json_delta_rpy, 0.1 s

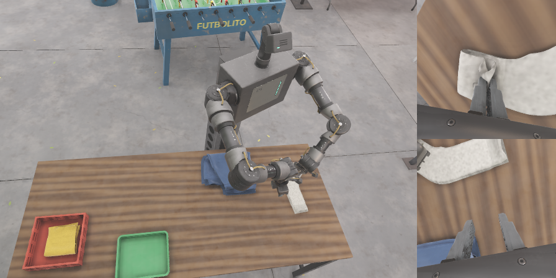R 491 -97 962, 9 19 -98, 90 -43 0, 40. L 428 152 828, -18 30 -94, 20 -92 -33, 4. Base. Camera 717 -806 2239, -44 36 -82, 55 83 8

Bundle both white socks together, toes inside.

{"left": {"position": {"x": 0.0, "y": -2.7, "z": -0.3}, "rotation": {"roll": -1.6, "pitch": -0.5, "yaw": 0.0}, "grip": 0.21}}
